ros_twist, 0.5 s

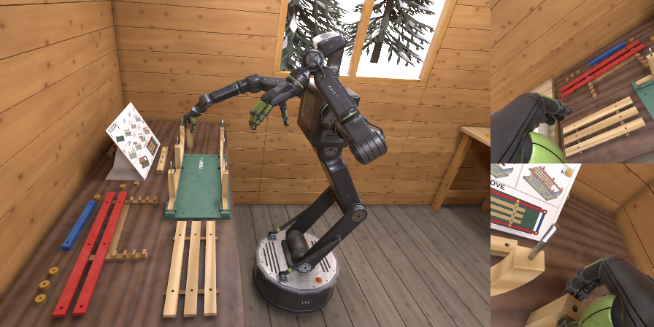R 665 -407 116, -1 -1 -100, 86 -52 0, 19, tips 15 30 125, 24 65 125, 6 64 126, -10 42 56, -22 41 51. L 360 400 488, 1 0 -100, -99 -17 -1, 96, tips 15 12 123, 21 -106 124, 4 -106 125, -13 -107 122, -28 -104 102. Base. Camera 555 1282 831, -13 -87 -48, -99 10 7

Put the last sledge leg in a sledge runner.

right_twist: {linear: {x: 0.001, y: 0.001, z: 0.043}, angular: {x: 0.00, y: 0.00, z: 0.00}}
right_gripper: {position: 0.005}
right_thumb: {thumb_x: 0.000, thumb_y: 0.000, thumb_z: 0.000}
right_index: {index_x: 0.000, index_y: 0.000, index_z: 0.000}
right_middle: {middle_x: 0.000, middle_y: 0.000, middle_z: 0.000}
right_ring: {ring_x: 0.000, ring_y: 0.000, ring_z: 0.000}
right_little: {little_x: 0.000, little_y: 0.000, little_z: 0.000}
left_twist: {linear: {x: 0.000, y: 0.000, z: 0.000}, angular: {x: 0.00, y: 0.00, z: 0.00}}
left_gripper: {position: 0.096}
left_thumb: {thumb_x: 0.000, thumb_y: 0.000, thumb_z: 0.000}
left_index: {index_x: 0.000, index_y: 0.000, index_z: 0.000}
left_middle: {middle_x: 0.000, middle_y: 0.000, middle_z: 0.000}
left_ring: {ring_x: 0.000, ring_y: 0.000, ring_z: 0.000}
left_little: {little_x: 0.000, little_y: 0.000, little_z: 0.000}
cmd_vel: {linear: {x: 0.000, y: 0.000}, angular: {z: 0.000}}
